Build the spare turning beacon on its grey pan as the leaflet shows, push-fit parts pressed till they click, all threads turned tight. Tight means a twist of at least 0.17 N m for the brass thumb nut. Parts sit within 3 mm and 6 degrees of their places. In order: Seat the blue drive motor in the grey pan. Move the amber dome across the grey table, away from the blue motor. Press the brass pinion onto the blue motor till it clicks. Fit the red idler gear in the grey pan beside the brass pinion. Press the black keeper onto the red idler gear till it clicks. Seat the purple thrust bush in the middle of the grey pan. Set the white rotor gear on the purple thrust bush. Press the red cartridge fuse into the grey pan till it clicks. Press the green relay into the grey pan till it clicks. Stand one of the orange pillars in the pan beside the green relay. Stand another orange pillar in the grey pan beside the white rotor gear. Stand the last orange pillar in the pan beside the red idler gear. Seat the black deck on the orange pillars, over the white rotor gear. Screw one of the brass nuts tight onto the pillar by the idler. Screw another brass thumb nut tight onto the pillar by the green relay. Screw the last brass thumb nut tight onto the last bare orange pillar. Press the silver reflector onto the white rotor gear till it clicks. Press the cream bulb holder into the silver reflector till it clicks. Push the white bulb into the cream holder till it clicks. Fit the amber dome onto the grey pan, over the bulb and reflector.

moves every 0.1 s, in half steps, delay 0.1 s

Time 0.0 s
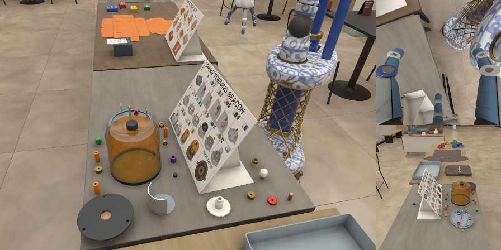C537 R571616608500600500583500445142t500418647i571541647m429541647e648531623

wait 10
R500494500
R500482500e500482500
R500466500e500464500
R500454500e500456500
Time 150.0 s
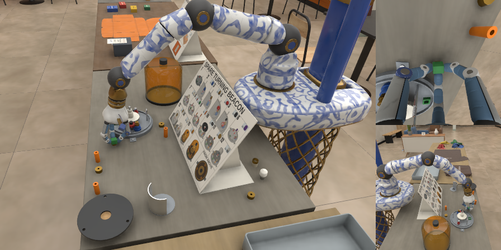C537 R435677461481598496402482511014t500480646i517509646m494504642e511569482

Rm499501500
Rt500498500i502500499m498501500
R500500500500498500500t500498500m497502501
Rt500495500i504502500m495503501
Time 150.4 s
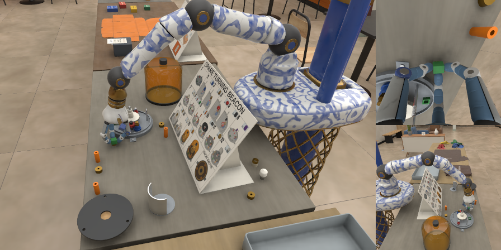C537 R435677461481598495402482510018t500479646i518511646m493504642e511570482

R500498500t500493500i506504501m488507503
R500488500t500495500i505503500m488507503
R500476500502496501500t500498500i503502500m490506503
R499466497505478498500m494503502
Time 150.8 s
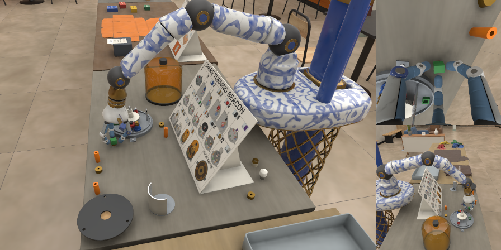C537 R435676461481598495402482509035t500472646i524513646m481511645e511568482

R500464496508458496500m496502501
R497470497510446495500
R496474494510440495500
R496478494511436493500
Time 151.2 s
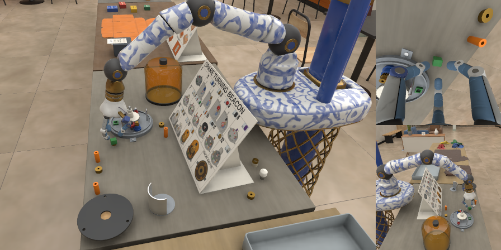C537 R435669460485599496403484482039t500472647i524514646m477514646e511567484

R496480494509436493500
R498480495509436493500
R498478495507436494500
R496478494505436493500
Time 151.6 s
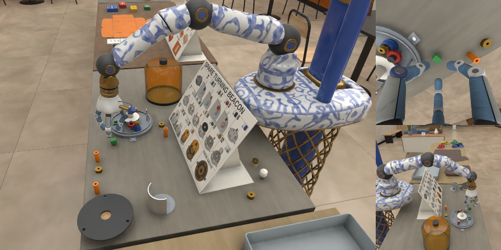C537 R434664459492600498426493433040t500472647i524514646m476514646e509571486

R496480494505436493500
R496490494505436493500
R498504495503442493500
R500524496502456494500
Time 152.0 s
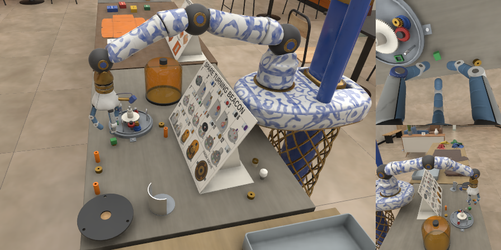C537 R433661458497600499459498409040t500472647i524514646m476514646e508575485

R499536497501472498500
R499530497500486500500
R500518500
R500508500
